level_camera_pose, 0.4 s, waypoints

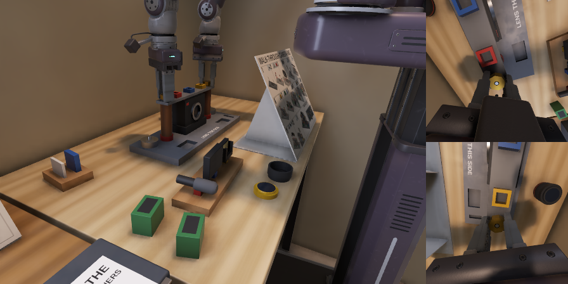R -12 180 929, 0 100 0, -99 0 15, 27. L -120 180 715, 2 100 3, 55 1 -83, 27. Base. Camera 331, 2 40 92, 100 -5 0
R497545482500600500401500515027 L470545429502600503555501417027 B500500500

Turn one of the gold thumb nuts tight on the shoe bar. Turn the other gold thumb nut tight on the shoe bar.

R497545482500600500438500579021 L470545429500600503488503401021
